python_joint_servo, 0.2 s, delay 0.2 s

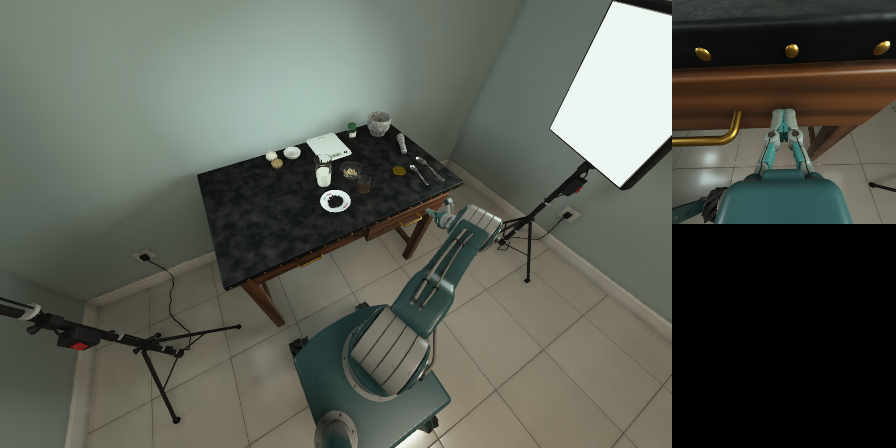R joints 71 83 61 92 61 39, 405 -577 40, 93 0 -37, 0 -100 1, 0. Base. Camera 7 116 837, 53 -28 -80, -47 -88 0
arm.servo_j([1.239, 1.444, 1.058, 1.604, 1.073, 0.680])
arm.gripper.move(0.000)
base.move(0.000, 0.000, 0.000)

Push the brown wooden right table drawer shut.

arm.servo_j([1.197, 1.474, 0.992, 1.622, 1.053, 0.724])
